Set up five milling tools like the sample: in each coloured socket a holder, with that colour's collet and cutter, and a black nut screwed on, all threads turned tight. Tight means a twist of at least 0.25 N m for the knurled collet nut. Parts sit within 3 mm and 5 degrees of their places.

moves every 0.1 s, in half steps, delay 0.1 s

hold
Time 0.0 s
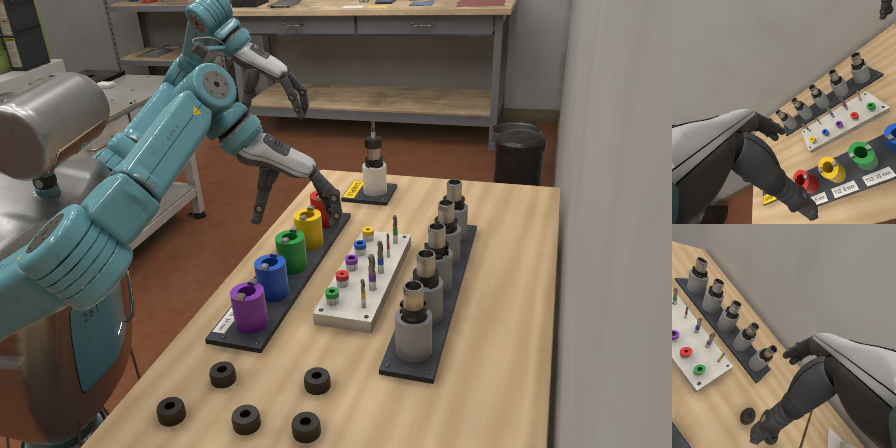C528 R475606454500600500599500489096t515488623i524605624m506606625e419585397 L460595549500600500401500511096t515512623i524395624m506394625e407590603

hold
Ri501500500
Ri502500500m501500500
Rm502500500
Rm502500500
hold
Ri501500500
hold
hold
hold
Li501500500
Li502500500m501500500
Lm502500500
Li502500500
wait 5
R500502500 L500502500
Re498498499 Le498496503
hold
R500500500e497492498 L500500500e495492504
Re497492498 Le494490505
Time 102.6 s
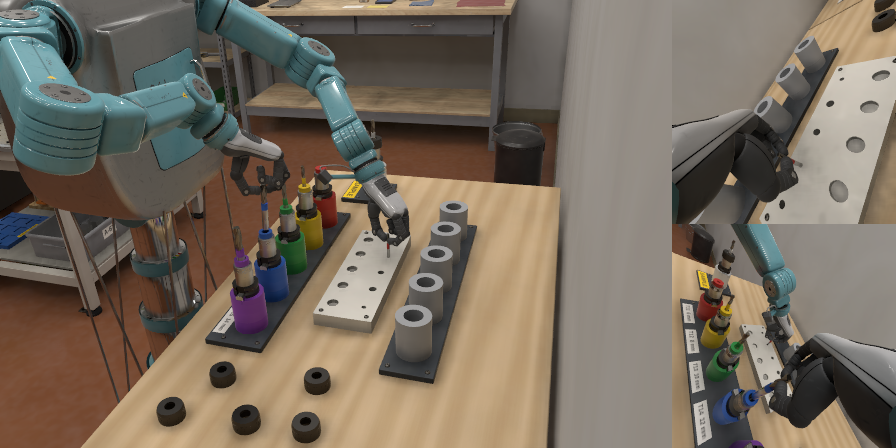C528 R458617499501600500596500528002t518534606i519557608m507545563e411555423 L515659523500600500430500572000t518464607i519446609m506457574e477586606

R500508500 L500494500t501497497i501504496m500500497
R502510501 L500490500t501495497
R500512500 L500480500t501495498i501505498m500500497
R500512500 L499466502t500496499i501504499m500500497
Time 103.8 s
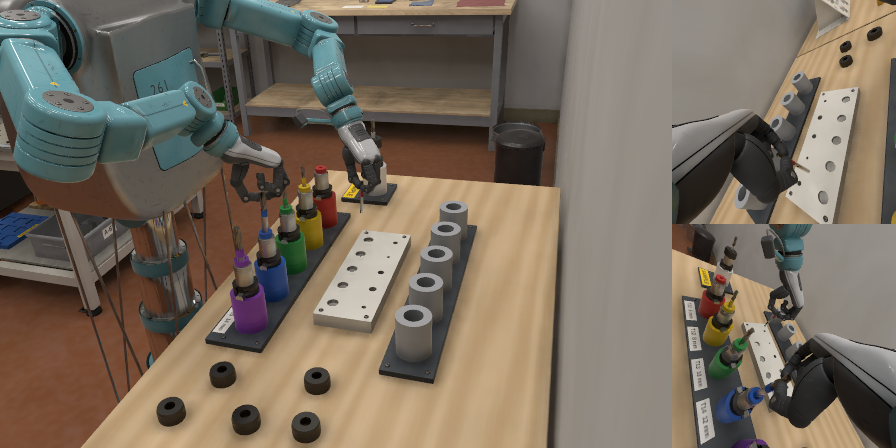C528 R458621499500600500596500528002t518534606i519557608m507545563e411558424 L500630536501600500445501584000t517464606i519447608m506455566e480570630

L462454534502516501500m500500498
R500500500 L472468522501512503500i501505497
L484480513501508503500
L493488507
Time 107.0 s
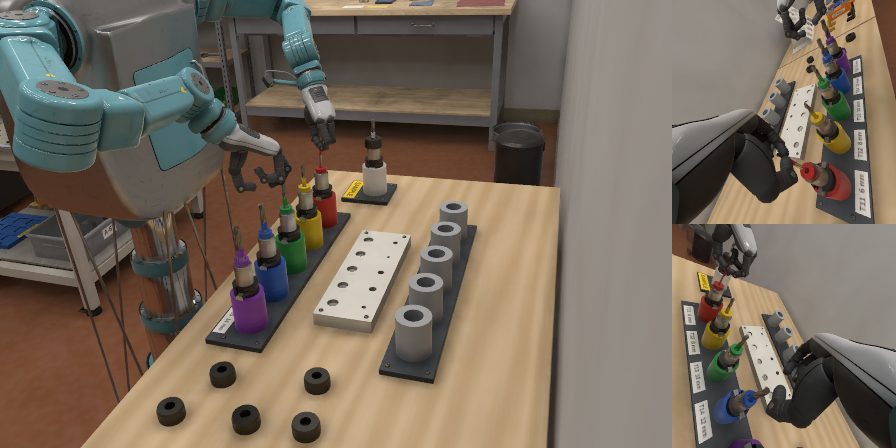C528 R458615499500600500596500528011t517529606i518565608m507543574e412554423 L482625570500600500455500589000t518464606i519447608m506456567e460558661

L495526507
L498526503
L499520502
L500512500
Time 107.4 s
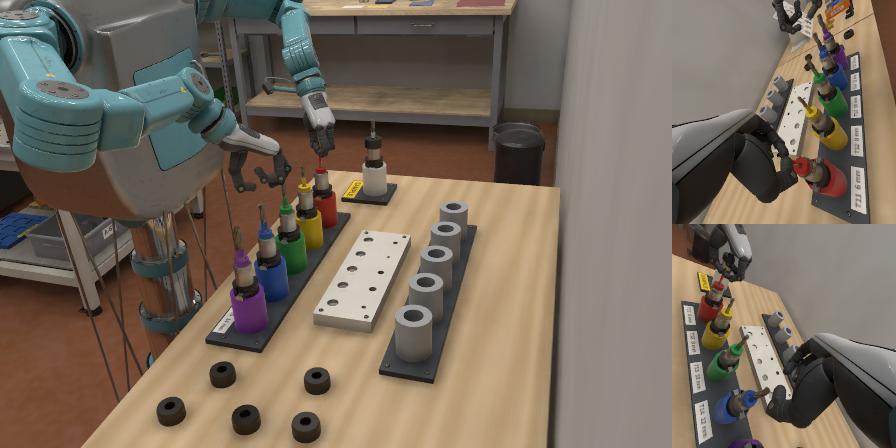C528 R458615499500600500596500528011t517529606i518565608m507543574e412554423 L481630571500600500455500589000t518464607i519447608m506456566e460560661

L500506500t500499500i500501500
Lt500501500i500499500
Lt500502500i500498500
Lt500502500i500498500
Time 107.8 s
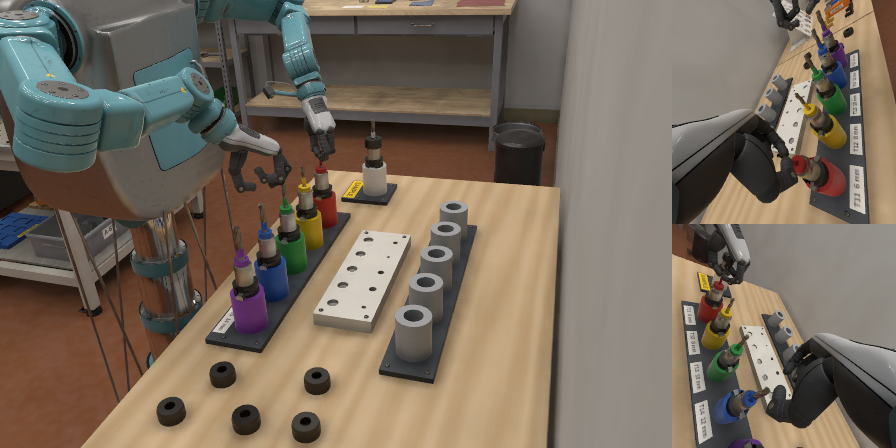C528 R458615499500600500596500528011t517529606i518565608m507543574e412554423 L481631571500600500455500589000t517465607i519446608m506456566e460560661

Lt500503500i500497500
Lt500505500i499493499m500500501
Lt500503500m500501505
Lt500501500i499495500m500500506
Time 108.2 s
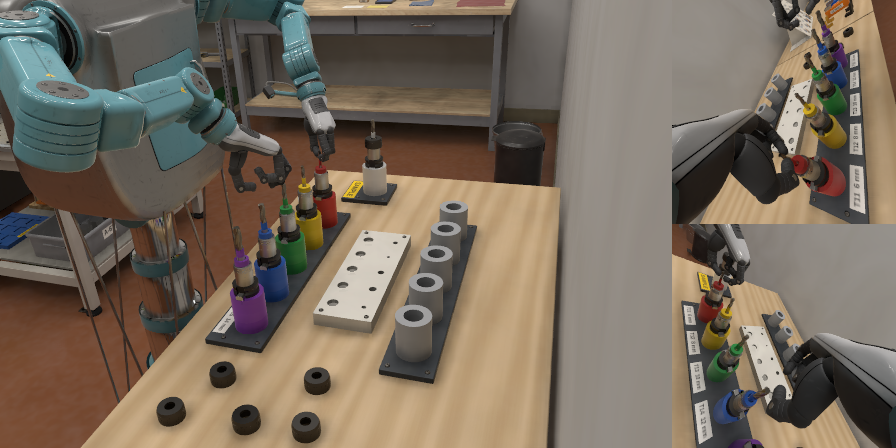C528 R458615499500600500596500528011t517529606i518565608m507543574e412554423 L481631571500600500455500589006t517469607i519440607m506456567e460560661

Lt500499500m500500506
hold
L500498500m500500502
L500494500
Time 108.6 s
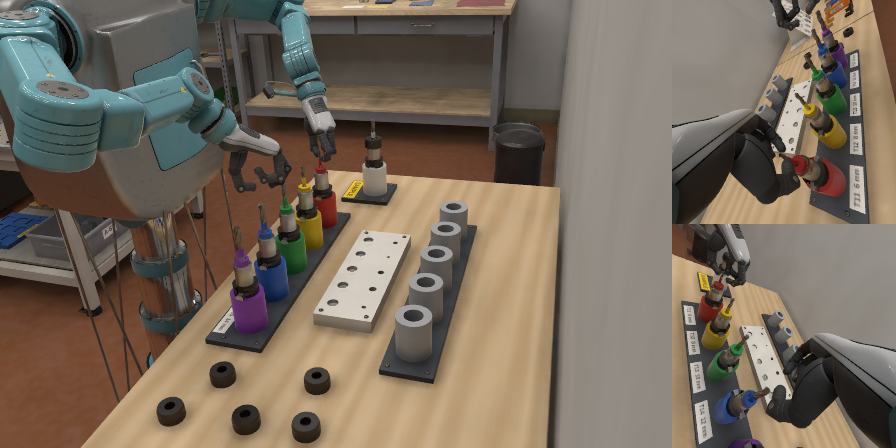C528 R458615499500600500596500528011t517529606i518565608m507543574e412554423 L481631571500600500455500589006t517468607i518438608m506456573e460560661

L500484500m500500501
L500470500
L500454500
L500446500
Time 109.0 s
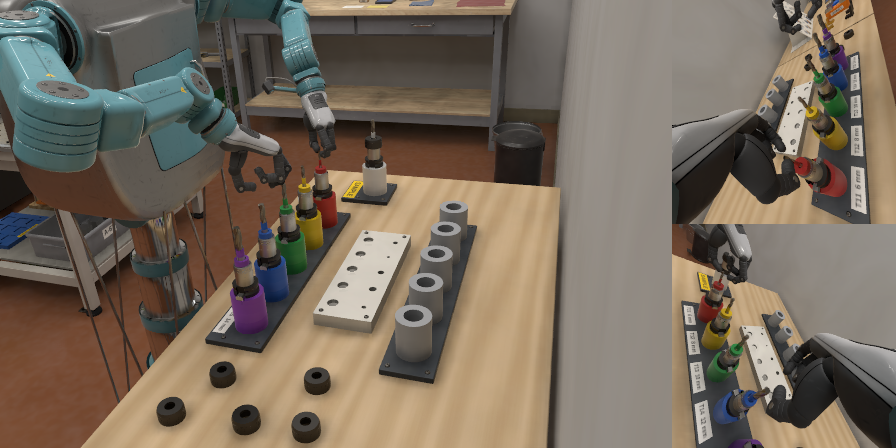C528 R458615499500600500596500528011t517529606i518565608m507543574e412554423 L481626571500600500455500589006t517468607i518438608m506457574e459558662

L501458498
L503474495
L505490493
L503502495
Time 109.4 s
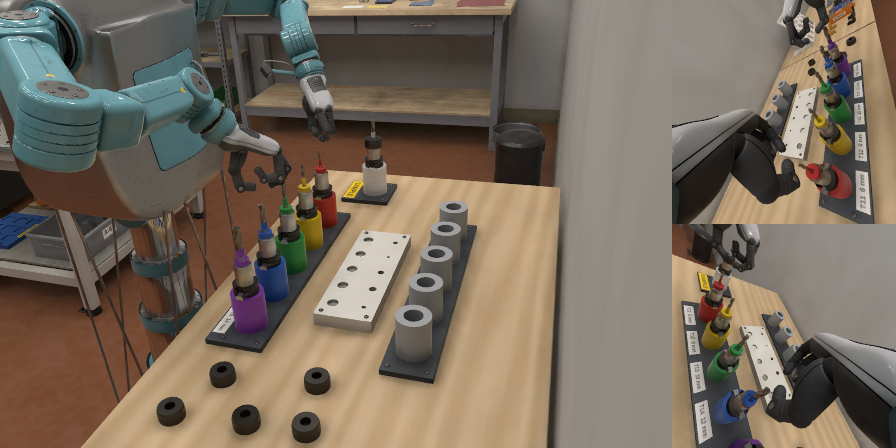C528 R458615499500600500596500528011t517529606i518565608m507543574e412554423 L482618570500600500455500589006t517468607i518438608m506457574e459556662

L502506497
hold
hold
hold
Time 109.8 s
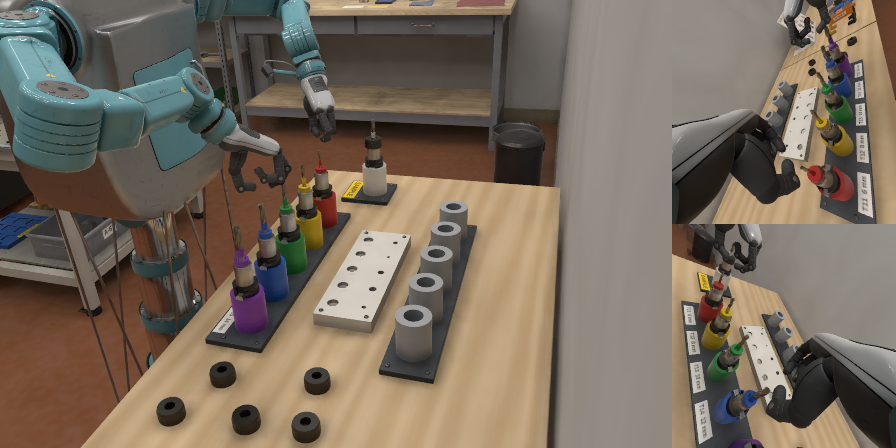C528 R458615499500600500596500528011t517529606i518565608m507543574e412554423 L482619570500600500455500589006t517468607i518438608m506457574e460556662

Rt500499501i500501502m500500501
Rt501494509i499509511m499501512
Rt501482517i500525517m498512533
Rt499468516i503534513m499542547
Rt498469509i506529505m501555539
Rt499477501i506513501m502546518
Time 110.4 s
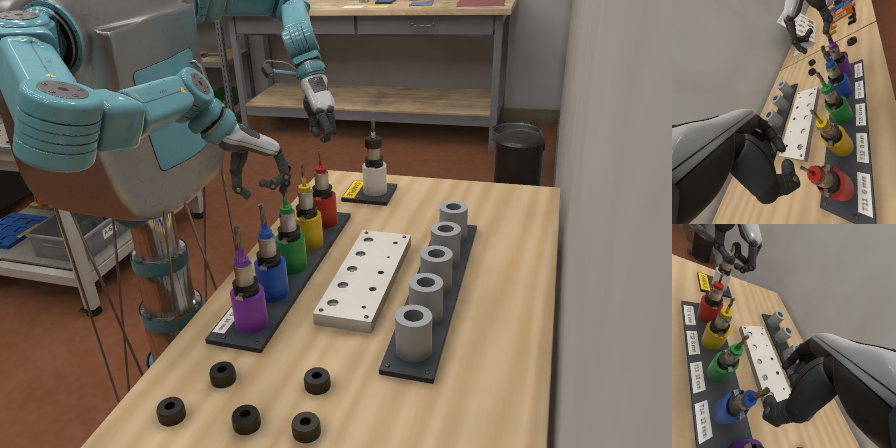C528 R458615499500600500596500528075t517499625i520600625m505577623e412554423 L482619570500600500455500589006t517468607i518438608m506457574e460556662

Rt498489498i504505499m502528502
Ri502502500m500513499
Rt499498499
hold
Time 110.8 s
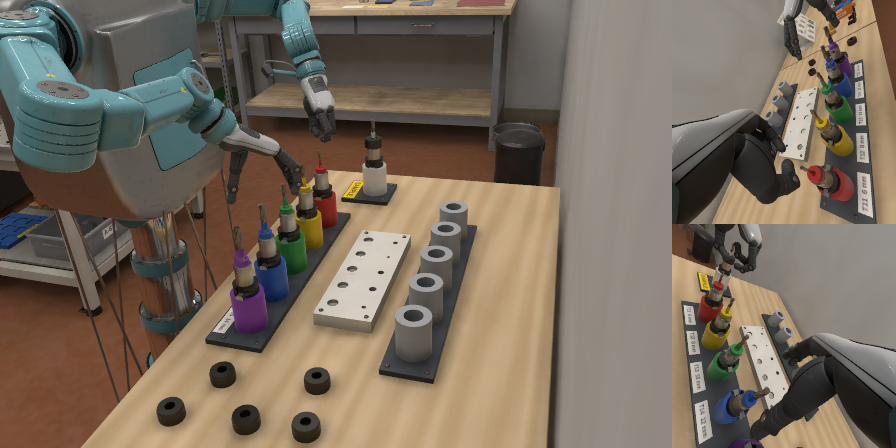C528 R458615499500600500596500528096t515489623i524606624m506606625e412554423 L482619570500600500455500589006t517468607i518438608m506457574e460556662

Rm500501500
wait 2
Lt501504505i499495506m500500505
Lt500516515i498481516m499494525
Lt501532518i500467517m498470545
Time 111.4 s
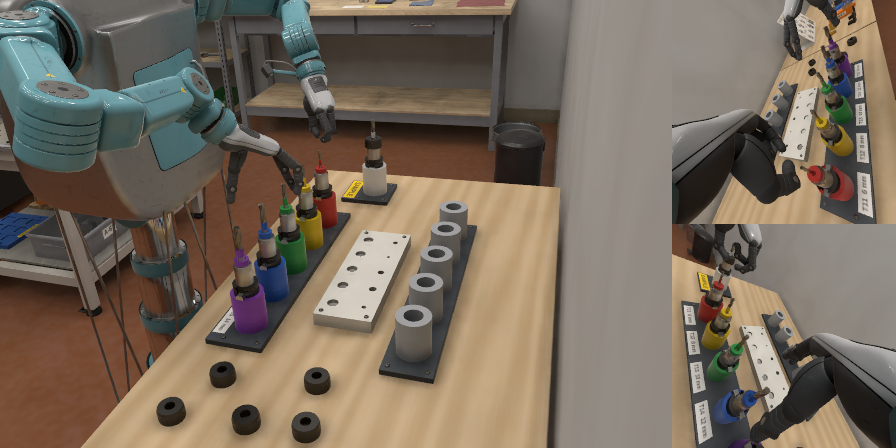C528 R458615499500600500596500528096t515488623i524604625m506606626e412554423 L482619570500600500455500589022t518478617i517425621m505456590e460556662

Lt499535511i503467509m500447544
Lt498527502i503479500m502449526
Lt497515498i504492499m501468507
Li504495499m501482500
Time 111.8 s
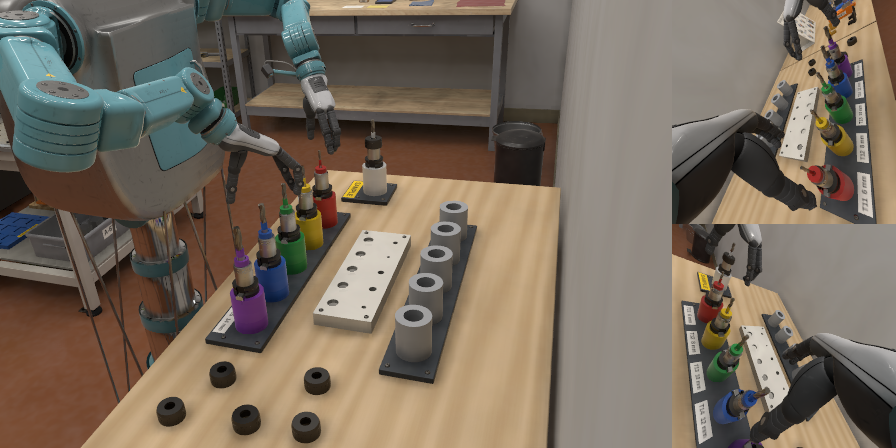C528 R458615499500600500596500528096t515488623i524604625m506606626e412554423 L482619570500600500455500589094t516509624i521397625m506403626e460556662

hold
hold
hold
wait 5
R504498483t500509502i500496501m500496500
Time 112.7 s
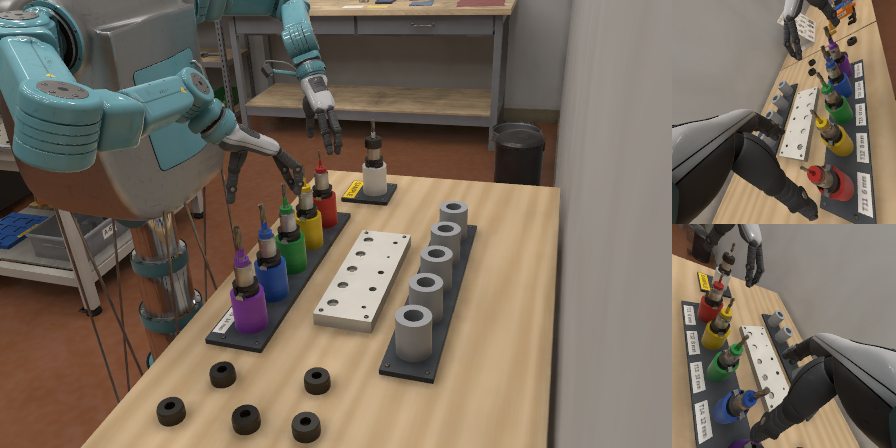C528 R458615499500600500596500528096t515488623i524604625m506606626e412554423 L482619570500600500455500589096t515512623i524395624m507394626e460556662

R508496464t500515502i500491501m500490500
R512492438500498500500t500516501i500490500m500489500
R515492415t500512500m500489500
R520500402500498500500t500510500m500488500e421470470
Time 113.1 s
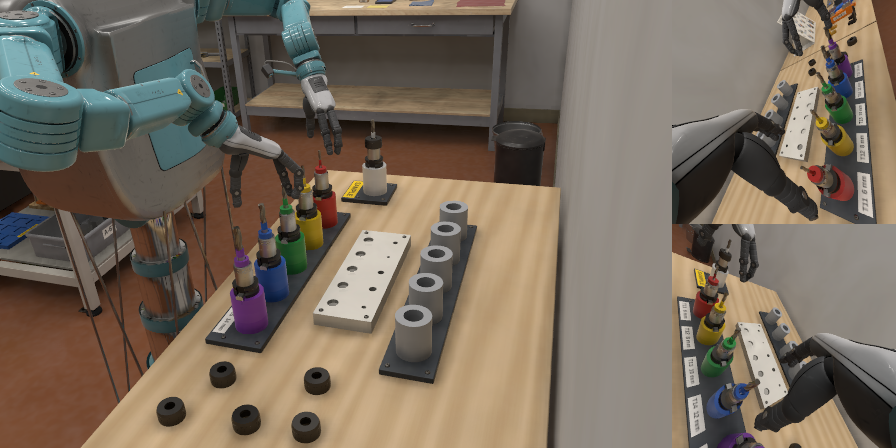C528 R460614490500600500596500529076t516503625i523592627m506596625e400551418 L482619570500600500455500589096t515512623i524395624m507394626e460556662

R521512396500496500500t500506500i500495499m500488500 Le503492499
R522532398t500502500i500495500m500499500
R519550403500498500500t500505500i500498500m500501500
R517562409500498500500t500501500i500499500m500497500 L500500500
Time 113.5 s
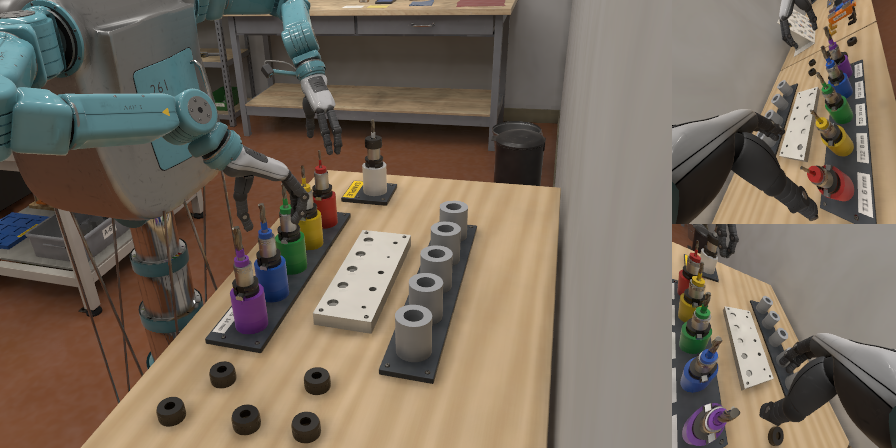C528 R465620466500600500595500531063t516510625i523588626m506588626e388548415 L482619570500600500455500589096t515512623i524395624m507394626e460555662

R518566410500498500500i500496500
R517566412500498500500
R517566412500498500500i500496500
R517566412500496500500t500502500i500501500m500499500
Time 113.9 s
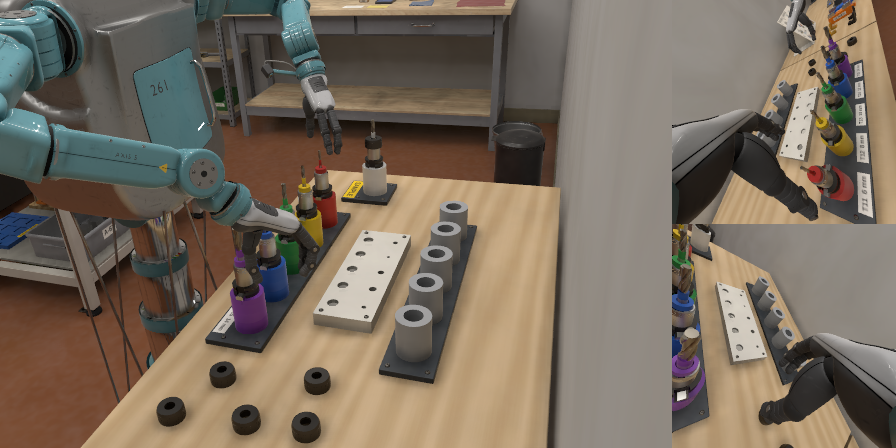C528 R468634447500600501594500533058t516511625i523584626m506583626e388551415 L482619570500600500455500589096t515512623i524395624m507394626e460555662

R518566410t500506500i500499500m500497500
R518566410498498499500t499500500i501500500m500499500
R518566410498498499500i500498500
R518564415498496499500t500497500
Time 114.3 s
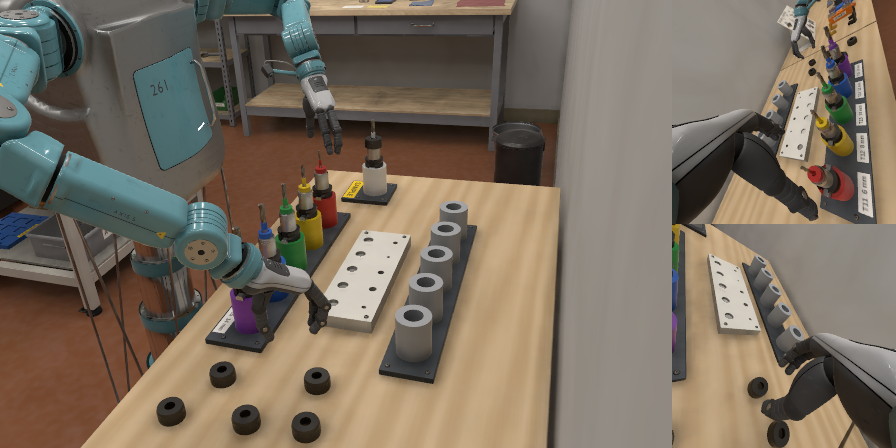C528 R472646431500600501594500534054t515514625i524584626m506581626e393558417 L482619570500600500455500589096t515512623i524395624m507394626e460555662

R516560421
R512548438
R508534454
R505520472
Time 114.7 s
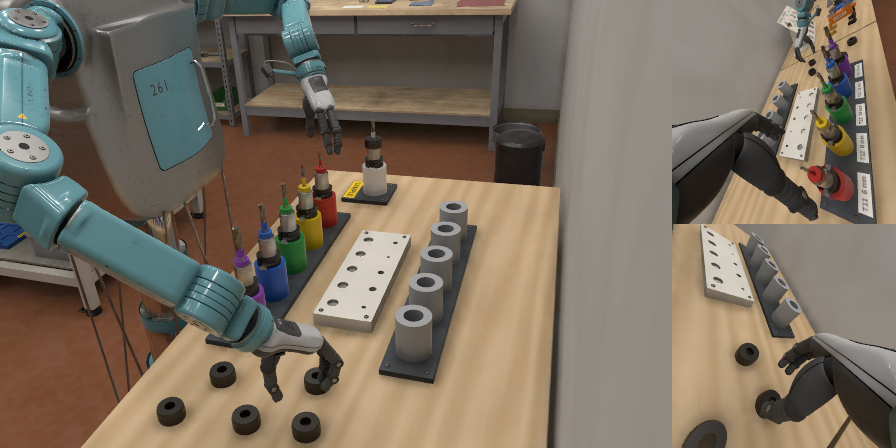C528 R475659415500600501593500536056t515512625i524583626m506582626e397571422 L482619570500600500455500589096t515512623i524395624m507394626e460555662

R504510483
hold
R501502498
hold
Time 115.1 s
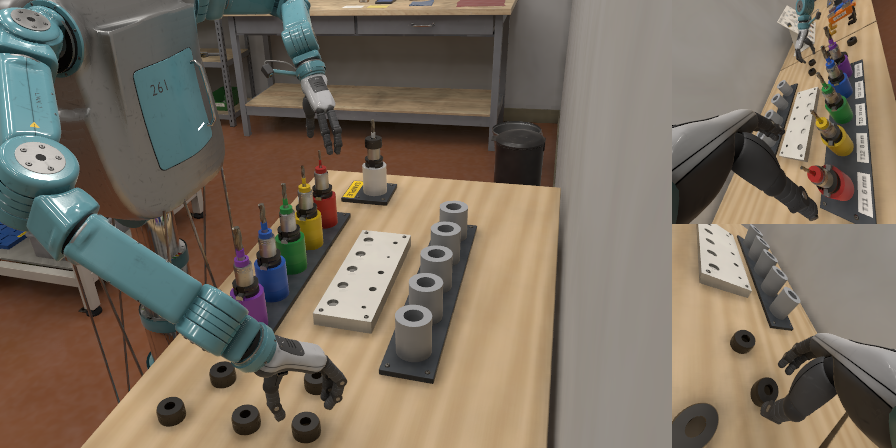C528 R475660413500600500593500536056t515512625i524583626m506582626e399573423 L482619570500600500455500589096t515512623i524395624m507394626e460555662

R500500500
R500502500 L502500501
R498514499 L510498510
R497530501500498500500 L525494520
